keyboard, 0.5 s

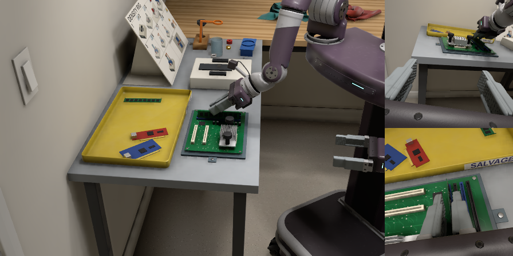R 47 748 1233, -80 60 10, 14 1 99, 15. L 369 735 976, -95 7 31, 32 2 95, 94. Base. Camera 1609, -2 55 83, 100 3 0

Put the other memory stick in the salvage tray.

R> d1 f14 s1
